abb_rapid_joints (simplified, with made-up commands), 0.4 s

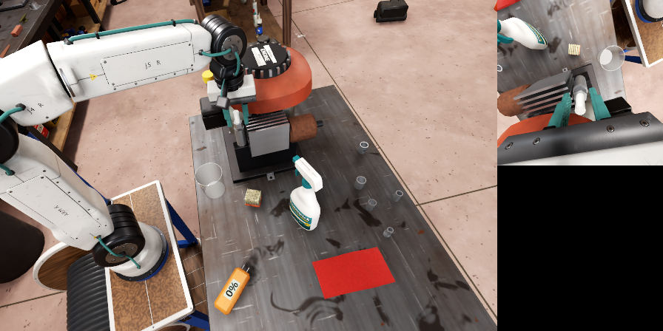R joints -10 -4 106 0 79 -62, 666 47 306, 0 0 -100, -95 31 0, 35. Camera 535 -453 795, 16 57 -81, 91 -40 -11
MoveAbsJ [-10.2,-4.4,105.6,-0.2,78.8,-61.9], v10, fine, tool0;
g_MoveTo 34.9;

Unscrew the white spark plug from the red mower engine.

MoveAbsJ [-10.2,-4.3,105.2,-0.1,79.3,-12.4], v10, fine, tool0;
